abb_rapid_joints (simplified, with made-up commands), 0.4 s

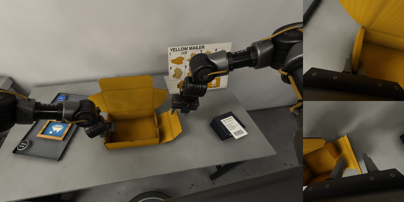R joints 94 36 -116 114 -61 -13 -1, 489 -230 141, 15 8 -99, -23 -97 -12, 55. L joints 77 19 -118 99 -50 -42 -22, 535 137 31, 45 -4 -89, -9 -100 0, 9. Torso joints 800. Base. Head -12 50. Camera 124 -16 711, 63 -13 -77, -20 -98 0
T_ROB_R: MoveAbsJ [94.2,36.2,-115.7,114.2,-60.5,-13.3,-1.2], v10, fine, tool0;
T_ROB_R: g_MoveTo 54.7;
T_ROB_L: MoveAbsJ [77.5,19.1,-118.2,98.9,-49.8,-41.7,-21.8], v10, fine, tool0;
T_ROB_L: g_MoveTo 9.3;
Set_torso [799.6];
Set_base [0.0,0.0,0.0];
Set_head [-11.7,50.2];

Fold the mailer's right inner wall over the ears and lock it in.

T_ROB_R: MoveAbsJ [86.4,52.2,-114.4,104.8,-42.8,-1.5,-35.0], v200, fine, tool0;
T_ROB_L: MoveAbsJ [76.8,19.2,-118.7,98.7,-47.9,-43.5,-23.0], v10, fine, tool0;
T_ROB_L: g_MoveTo 6.8;
